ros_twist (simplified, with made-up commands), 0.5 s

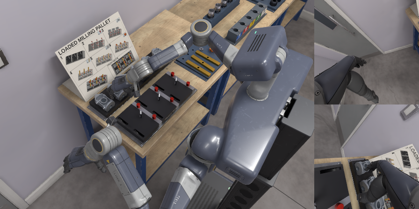R 593 28 100, 7 -15 -99, 82 57 -3, 74, tips 15 3 124, 24 92 126, 6 91 125, -10 40 66, -21 39 59. L 403 439 271, -13 7 -99, -93 -35 10, 96, tips 15 12 123, 21 -106 124, 4 -106 125, -13 -107 122, -28 -104 102. Base. Camera -4 662 1215, 31 -50 -81, -83 -56 3

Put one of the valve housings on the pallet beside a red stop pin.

right_twist: {linear: {x: 0.069, y: 0.034, z: 0.000}, angular: {x: -0.08, y: -0.12, z: 0.70}}
right_gripper: {position: 0.074}
right_thumb: {thumb_x: 0.000, thumb_y: 0.000, thumb_z: 0.000}
right_index: {index_x: 0.000, index_y: 0.000, index_z: 0.000}
right_middle: {middle_x: 0.000, middle_y: 0.000, middle_z: 0.000}
right_ring: {ring_x: 0.000, ring_y: 0.000, ring_z: 0.000}
right_little: {little_x: 0.000, little_y: 0.000, little_z: 0.000}
left_twist: {linear: {x: 0.000, y: 0.000, z: 0.000}, angular: {x: 0.00, y: 0.00, z: 0.00}}
left_gripper: {position: 0.096}
left_thumb: {thumb_x: 0.000, thumb_y: 0.000, thumb_z: 0.000}
left_index: {index_x: 0.000, index_y: 0.000, index_z: 0.000}
left_middle: {middle_x: 0.000, middle_y: 0.000, middle_z: 0.000}
left_ring: {ring_x: 0.000, ring_y: 0.000, ring_z: 0.000}
left_little: {little_x: 0.000, little_y: 0.000, little_z: 0.000}
cmd_vel: {linear: {x: 0.000, y: 0.000}, angular: {z: 0.000}}
